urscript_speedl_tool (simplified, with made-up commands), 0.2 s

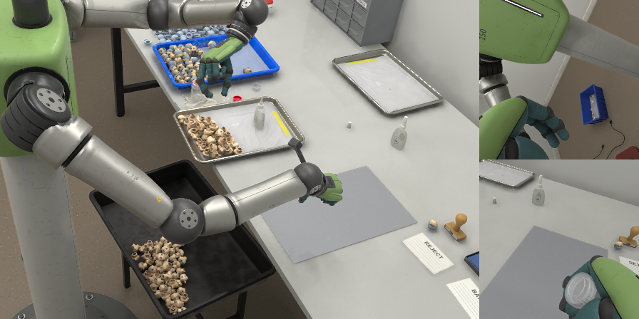R 297 1121 1170, -15 92 37, 92 -1 40, 14, tips 10 5 124, 20 35 72, 5 33 72, -10 41 59, -22 41 54. L 16 883 1272, 11 87 -48, 92 9 37, 26, tips 15 -27 125, 24 -67 125, 6 -68 126, -10 -40 66, -21 -40 60. Camera 1233, 5 65 75, 100 -8 0

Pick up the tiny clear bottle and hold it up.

right: speedl(in_tool([-0.069, 0.012, 0.128, 0.14, -0.76, -0.39]), a=5)
right: rq_move(218)
right: set_thumb([0.000, 0.000, 0.000])
right: set_index([0.000, 0.000, 0.000])
right: set_middle([0.000, 0.000, 0.000])
right: set_ring([0.000, 0.000, 0.000])
right: set_little([0.000, 0.000, 0.000])
left: speedl(in_tool([0.000, 0.000, 0.000, 0.00, 0.00, 0.00]), a=5)
left: rq_move(186)
left: set_thumb([0.000, 0.000, 0.000])
left: set_index([0.000, 0.000, 0.000])
left: set_middle([0.000, 0.000, 0.000])
left: set_ring([0.000, 0.000, 0.000])
left: set_little([0.000, 0.000, 0.000])
